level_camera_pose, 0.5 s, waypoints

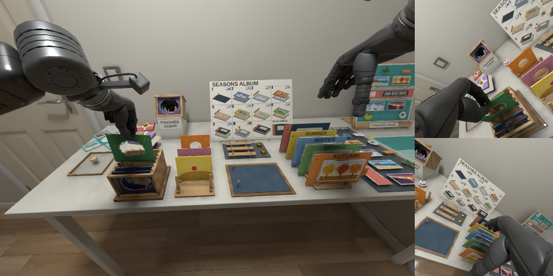R 291 109 315, 0 100 0, 11 0 99, 96, tips 15 -12 123, 21 106 124, 4 106 125, -13 107 122, -28 104 102. L -224 202 344, -12 99 5, 4 6 -100, 0, tips 15 -40 124, 23 -53 125, 6 -54 125, -10 -43 56, -22 -42 51. Base. Camera 416, -1 54 84, 100 2 0
R573527329500600500511500599096t500500500i500500500m500500500r500500500l500500500 L444551336488599505504506400000t500500500i500500500m500500500r500500500l500500500 B500500500

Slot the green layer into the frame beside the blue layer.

L444555336489599505504505400000t502486494i498508497m500505497l501501500 B500501500
